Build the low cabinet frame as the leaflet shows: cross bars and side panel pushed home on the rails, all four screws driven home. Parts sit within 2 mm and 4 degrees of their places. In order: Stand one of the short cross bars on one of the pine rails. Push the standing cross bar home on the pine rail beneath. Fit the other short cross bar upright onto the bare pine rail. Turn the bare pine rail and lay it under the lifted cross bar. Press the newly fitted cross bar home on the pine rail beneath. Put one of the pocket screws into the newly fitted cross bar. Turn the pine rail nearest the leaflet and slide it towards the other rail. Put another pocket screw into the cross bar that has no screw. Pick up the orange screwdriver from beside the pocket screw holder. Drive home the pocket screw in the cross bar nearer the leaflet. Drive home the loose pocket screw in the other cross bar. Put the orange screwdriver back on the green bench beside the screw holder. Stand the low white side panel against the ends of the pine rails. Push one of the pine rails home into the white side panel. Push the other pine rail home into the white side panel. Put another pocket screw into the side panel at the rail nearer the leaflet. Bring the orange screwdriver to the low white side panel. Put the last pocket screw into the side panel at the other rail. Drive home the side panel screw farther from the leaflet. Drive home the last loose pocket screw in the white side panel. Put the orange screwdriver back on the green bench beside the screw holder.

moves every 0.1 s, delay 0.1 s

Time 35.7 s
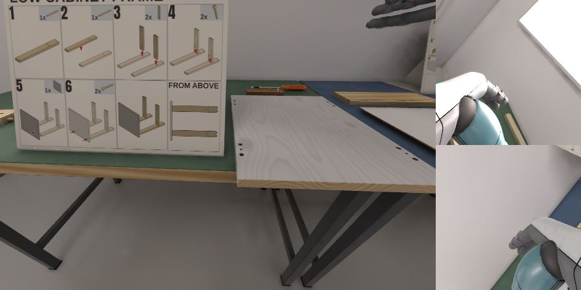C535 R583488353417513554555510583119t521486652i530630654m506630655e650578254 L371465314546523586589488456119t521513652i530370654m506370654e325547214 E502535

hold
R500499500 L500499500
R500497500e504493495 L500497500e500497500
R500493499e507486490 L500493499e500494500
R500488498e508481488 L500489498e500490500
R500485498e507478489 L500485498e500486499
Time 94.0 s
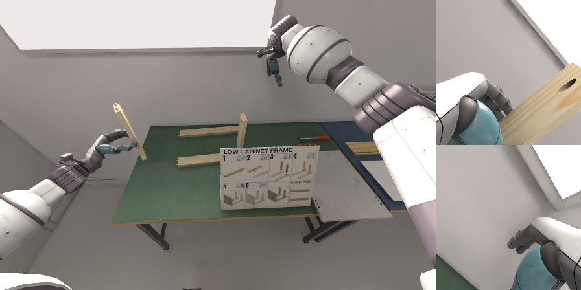C546 R574584457537593502495500600119t521486652i533629654m509631655e603553328 L402620374585516550550501414054t522480653i533406654m509406655e338596217 E502546

B497543506
B497543506
B497543506
B497543506
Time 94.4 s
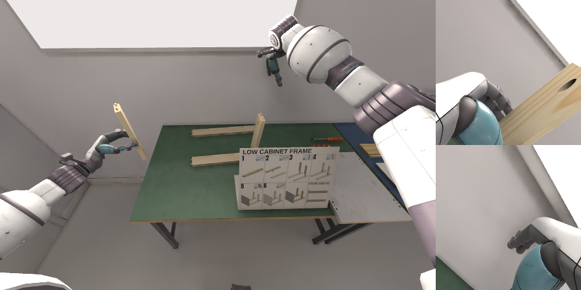C546 R574584457538593502495500600119t521486652i533629654m509631655e603553327 L402620374585516550550501414054t522480653i533406654m509406655e338596217 E502546

B497543506
B497542506
B498541506
B498540506
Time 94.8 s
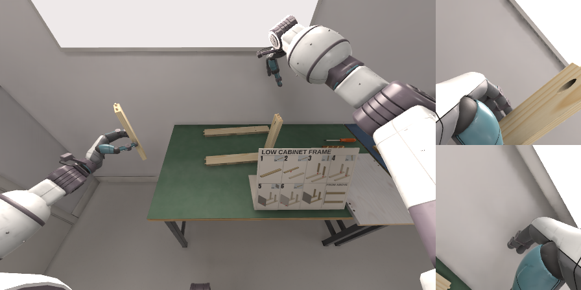C546 R575584457538593502495500600119t521486652i533629654m509631655e603553328 L403620374585515550550501414054t522480653i533406654m509406655e338596217 E502546

B497539505
B497538505
B497536505
B498534505
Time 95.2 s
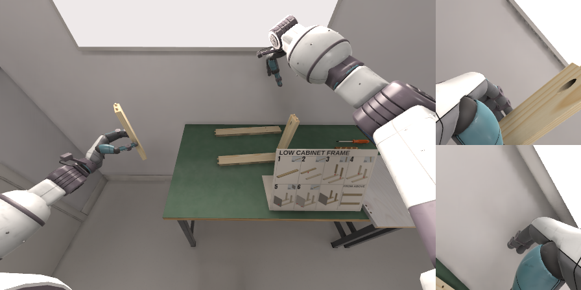C546 R575584457538593502495500600119t521486652i533629654m509631655e603553327 L403620374585516550550501414054t522480653i533406654m509406655e338596217 E502546

B498532505
B498530504
B498528504
B498526503
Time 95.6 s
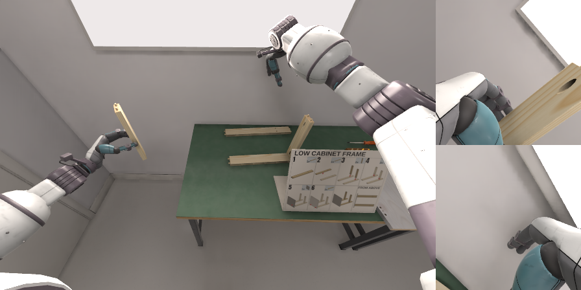C546 R575584457538593502495500600119t521486652i533629654m509631655e603553328 L403620374585515550550501414054t522480653i533406654m509406655e338596217 E502546

B499524503
B499522503
B499519503
B499517503
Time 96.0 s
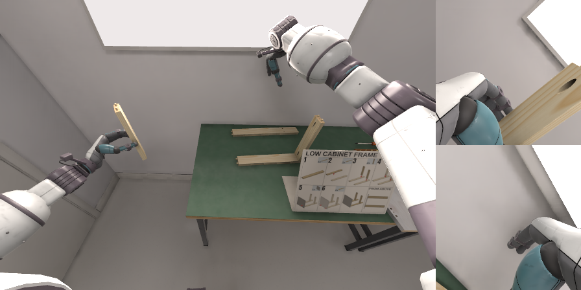C546 R575584457538593502495500600119t521486652i533629654m509631655e603553328 L403620374585515550550501414054t522480653i533406654m509406655e339596217 E502546

B499514502
B499511501
B499508501
B500506501
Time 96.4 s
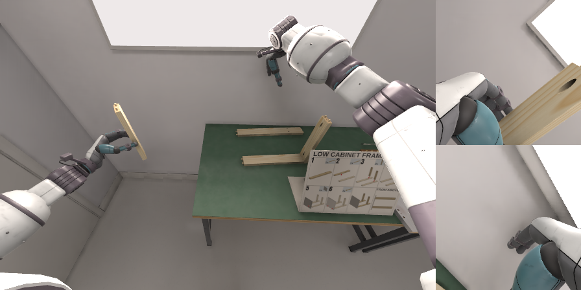C546 R575584457538593502495500600119t521486652i533629654m509631655e604553328 L403620374585515550550501414054t522480653i533406654m509406655e339596217 E502546

hold
hold
hold
hold
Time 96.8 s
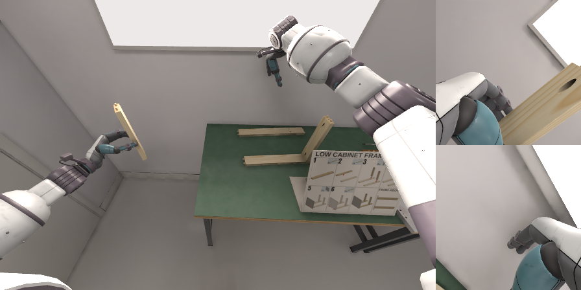C546 R575584457538593502495500600119t521486652i533629654m509631655e604553328 L403620374585515550550501414054t522480653i533406654m509406655e339596217 E502546

hold
hold
hold
hold
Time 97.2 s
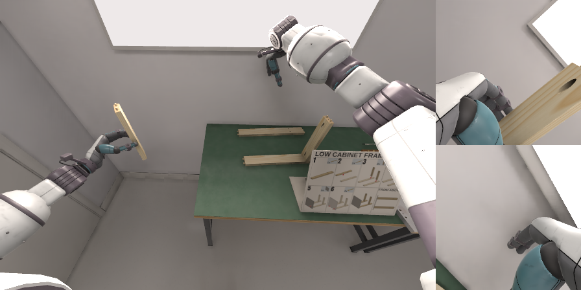C546 R574584457538593502495500600119t521486652i533629654m509631655e603553328 L402620374585515550550501414054t522480653i533406654m509406655e338596217 E502546

hold
hold
hold
hold
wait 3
